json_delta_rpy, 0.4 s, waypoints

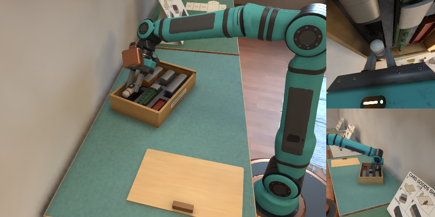R 693 -79 70, 20 60 -78, -95 31 0, 25. Camera 409 764 684, 15 -76 -63, -98 -20 1

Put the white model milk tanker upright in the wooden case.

{"arm": {"position": {"x": -0.7, "y": 0.1, "z": -25.8}, "rotation": {"roll": -0.1, "pitch": 0.0, "yaw": 0.0}, "grip": 0.00}}
